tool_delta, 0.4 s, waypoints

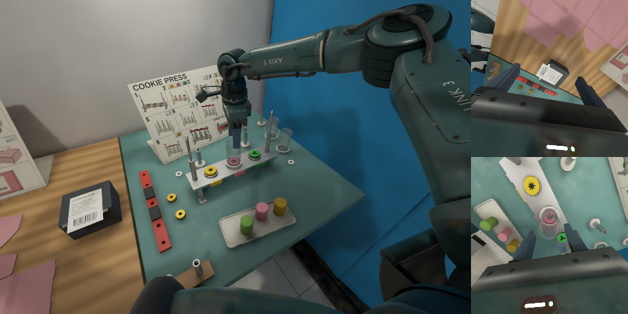R -4 343 479, 0 100 0, -22 0 98, 57. L -452 215 185, 0 100 0, -74 0 67, 110. Base. Head -19 41. Camera 511, 0 66 75, 100 0 0

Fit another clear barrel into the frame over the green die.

R426462479 L500500500 B500500500 E499500
